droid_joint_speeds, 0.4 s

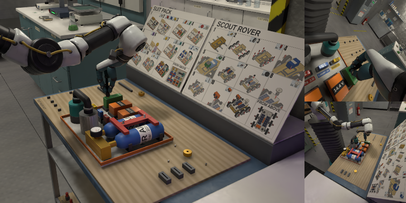R joints 42 26 58 60 -107 -94, 511 -349 84, 3 4 -100, -1 100 4, 2, tips 15 36 124, 24 52 125, 6 55 125, -10 43 56, -22 42 51. Torso joints 445. Base. Camera -397 -997 535, 81 41 -42, 45 -89 0

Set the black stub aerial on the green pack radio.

[-0.24, 0.09, 0.37, 0.14, 0.23, 0.46, 1.00, 0.000, 0.000, 0.000, 0.000, 0.000, 0.000, 0.000, 0.000, 0.000, 0.000, 0.000, 0.000, 0.000, 0.000, 0.000, 0.000, 0.000, 0.000, 0.000]
